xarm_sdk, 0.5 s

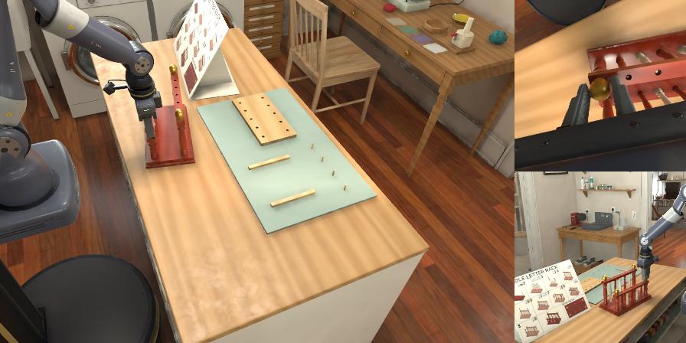R 401 71 135, 0 -1 -100, 9 100 -1, 31. Base. Camera 288 -871 891, 31 63 -71, 91 -40 4
arm.set_servo_cartesian([401.2, 71.1, 134.8, -179.5, 0.1, 174.8])
arm.set_gripper_position(237)
base.move(0.0, 0.0, 0.0)

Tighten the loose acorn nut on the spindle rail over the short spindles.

arm.set_servo_cartesian([401.6, 70.5, 134.9, -179.5, 0.0, 175.2])
arm.set_gripper_position(0)
base.move(0.0, 0.1, 0.0)
